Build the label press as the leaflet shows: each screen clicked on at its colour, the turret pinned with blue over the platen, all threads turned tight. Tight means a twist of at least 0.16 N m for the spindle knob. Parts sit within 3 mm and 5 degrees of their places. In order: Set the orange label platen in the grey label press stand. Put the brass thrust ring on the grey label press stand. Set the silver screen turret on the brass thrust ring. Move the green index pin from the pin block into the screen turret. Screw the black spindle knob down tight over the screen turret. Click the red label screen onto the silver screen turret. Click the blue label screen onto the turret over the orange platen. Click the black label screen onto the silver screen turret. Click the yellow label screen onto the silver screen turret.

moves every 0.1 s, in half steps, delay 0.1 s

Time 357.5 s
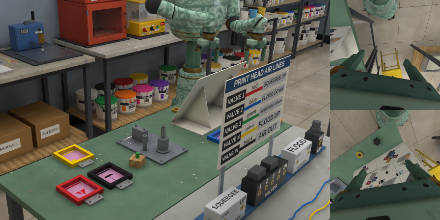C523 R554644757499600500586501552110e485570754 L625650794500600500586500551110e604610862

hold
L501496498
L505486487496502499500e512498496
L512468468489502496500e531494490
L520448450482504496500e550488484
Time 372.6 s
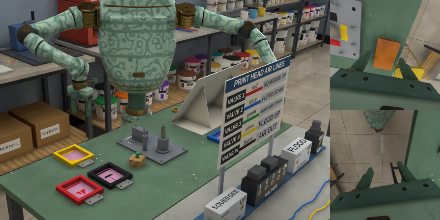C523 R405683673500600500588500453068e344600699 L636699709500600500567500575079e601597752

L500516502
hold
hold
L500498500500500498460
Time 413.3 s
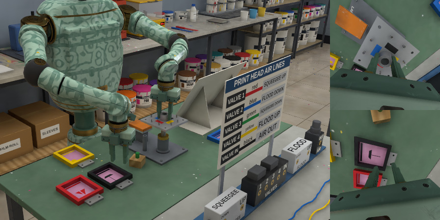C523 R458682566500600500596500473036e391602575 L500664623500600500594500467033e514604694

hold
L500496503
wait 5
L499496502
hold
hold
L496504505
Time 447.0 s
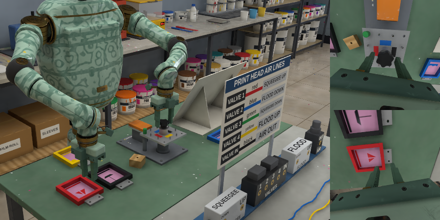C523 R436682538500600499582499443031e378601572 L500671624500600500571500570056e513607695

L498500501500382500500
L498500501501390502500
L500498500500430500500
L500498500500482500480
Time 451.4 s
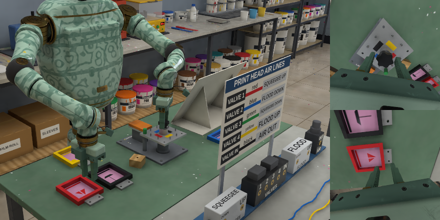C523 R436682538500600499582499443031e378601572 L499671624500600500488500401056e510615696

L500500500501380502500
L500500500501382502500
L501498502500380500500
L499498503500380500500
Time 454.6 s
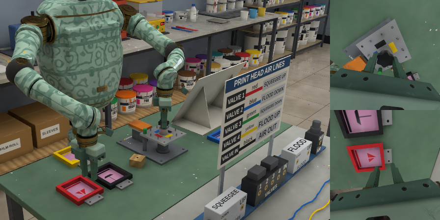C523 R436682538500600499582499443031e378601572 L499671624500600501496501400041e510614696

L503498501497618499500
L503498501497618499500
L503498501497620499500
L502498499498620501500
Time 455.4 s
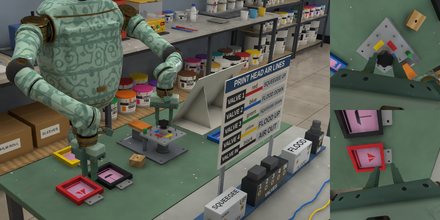C523 R436681538500600499582499443031e378601572 L499672625500600501403500525041e508619696

hold
L500498500500504500500
hold
L500498500500494500515
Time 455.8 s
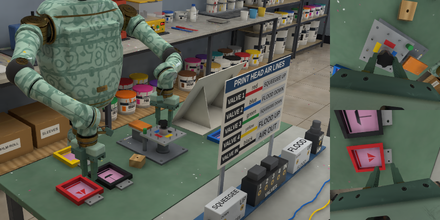C523 R436681538500600499582499443031e378601572 L499672624500600500411500545041e507620696

L500498500500470500500
L500500500500442500500
L500500500500412500500
L498498501500390500500
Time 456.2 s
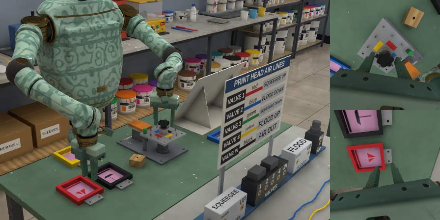C523 R436682538500600499582499443031e378601572 L499672624500600500401500516056e508619696

L499498503501382502500
L498500501501382502500
L498500501500382500500
L498498501500382500500
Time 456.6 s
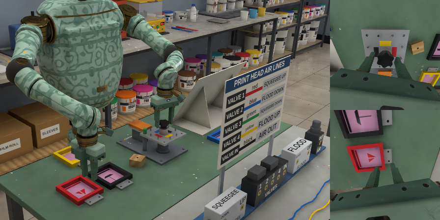C523 R436682538500600499582499443031e378601572 L499672624500600501425500433056e509617696

L498498501500382500500
L500500500500380500500
L500498500500382500500
L500498500501382502500
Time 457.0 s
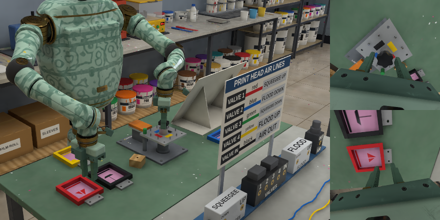C523 R436682538500600499582499443031e378601572 L499672624500600500506500400056e510615696

L498500501501382502500
L498500501500380500500
L500498500500380500500
L500498500501380502500
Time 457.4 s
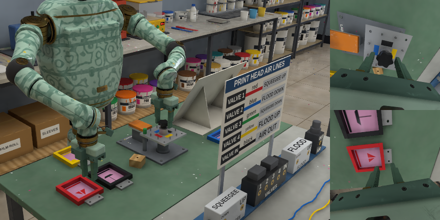C523 R436682538500600499582499443031e378601572 L499672624500600500581500442056e511612696

L500498500501382502500e502494499
L498500501500382500500
L498500501500380500500
L501498502501390502500
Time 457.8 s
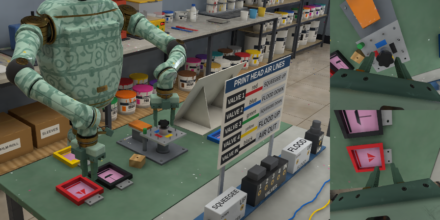C523 R436682538500600499582499443031e378601572 L499672624500600500596500527056e512610695

L500498500501430502500
L498500501500476500480
L498500501500508500500
L499498503500530500500
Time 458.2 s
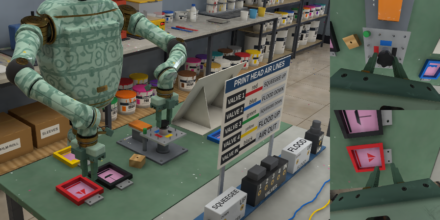C523 R436682538500600499582499443031e378601572 L500671624500600500578500563040e512609695

L498498501500568500500
L498498501500604500500
L498498501497618499496
L498498501497618499500
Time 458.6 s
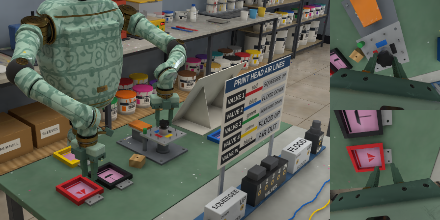C523 R436682538500600499582499443031e378601572 L499672624500600501599500510040e512610695

L499498503500618500500
L501498502500620500500
L501498502499620498500
L501498502497620499500
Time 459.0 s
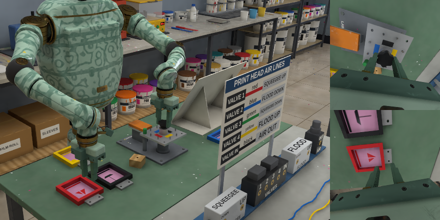C523 R436682538500600499582499443031e377601572 L499672624500600501570501429040e511613695

L501498502498620501500
L501500502499618498500
L501500502497620499500
L503500501497620499500
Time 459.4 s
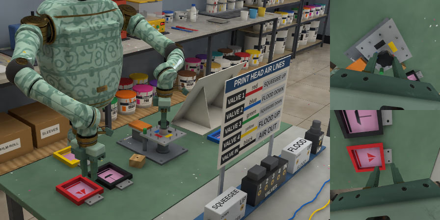C523 R436681538500600499582499443031e377601572 L499672624500600501488501401040e510615696

L503498501497618499500
L503498501497620499500
L503498501497620499500
L502498499497614499500
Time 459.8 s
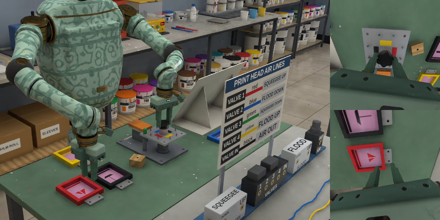C523 R436682538500600499582499443031e377601572 L499672625500600501415501447040e509617696

L502498499498600501500
L502498499498578501500
L502498499498556501500
L502498499498538501500
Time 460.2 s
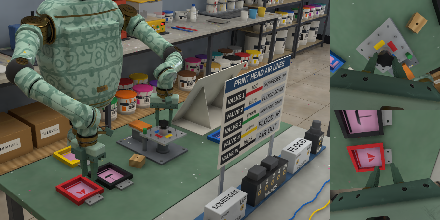C523 R436681538500600499582499443031e378601572 L499672625500600501401500512040e508618696

L502498499498522501500
hold
hold
L500500500500500500500
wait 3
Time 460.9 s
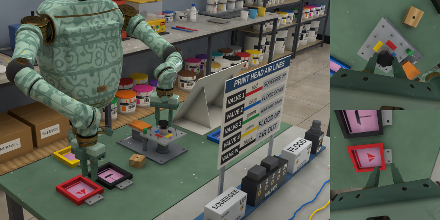C523 R436681538500600499582499443031e378601572 L499672625500600501403500524040e508619696

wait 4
L500500500500500500516
hold
hold
hold
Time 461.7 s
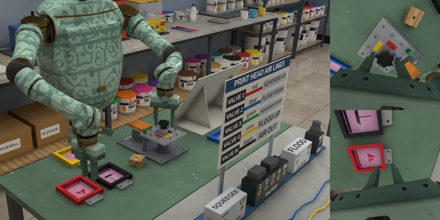C523 R436682538500600499582499443031e378601572 L499672624500600501403500524056e508619696

R498524501503514501500 L498466501
R498548501503526501500 L507436503498498501500
R501552502500520500500 L541448511498482501497
R501540502500510500500 L572478521500464500500
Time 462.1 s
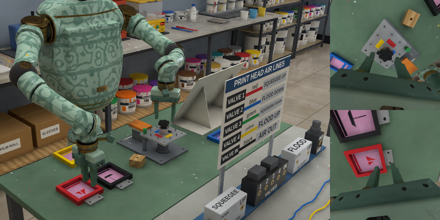C523 R436688538500600501575501434031e380604573 L501664625500600500403500522056e510615696

R501524502 L578496522500458500493
L564506517500462500486
L548508513500470500500
L534508511500478500500
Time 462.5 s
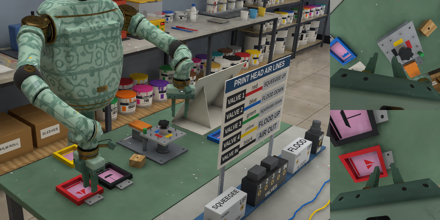C523 R436693538500600501573501432031e382608575 L516663629499600500400499493039e514612701

L519504506
hold
hold
hold
R496520508497498499500 L498500501
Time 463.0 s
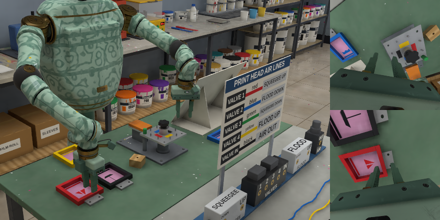C523 R436693538500600501574501432031e382608575 L520664630499600500401499486039e515612702

R493540514
R493542512
R496532505500500500488
R499518503
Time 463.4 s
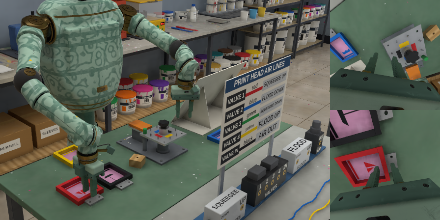C523 R435699540500600500574500433031e382611576 L520664630500600500401500486039e515613702

R498508501
R500502500
hold
hold
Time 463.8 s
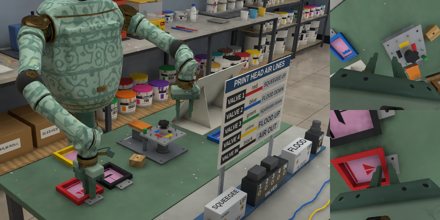C523 R435702540500600500574500433019e383613577 L520664630500600500401500486039e515613702

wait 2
R500500500
R500498500500498500481
hold
R498498501500500500500
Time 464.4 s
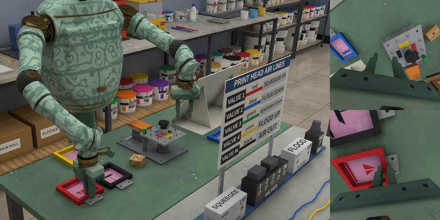C523 R435702540500600500575500433012e383613577 L520664630500600500401500486039e515613702

hold
hold
hold
R507462510500490500500 L521508517500482500497
R519428524500476500500 L545518535500462500496
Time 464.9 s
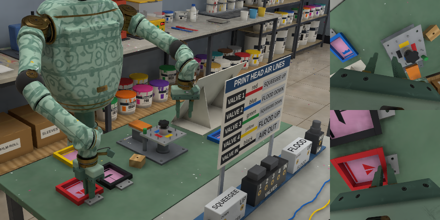C523 R435701540500600500575500434012e383613577 L520664630500600500401500485038e515613702

R539418553500456500500 L565526553500446500500
R557432584500440500500 L579530563500438500500
R570446600500432500500 L587534567500432500500
R574460605501432502500 L585536565500432500497
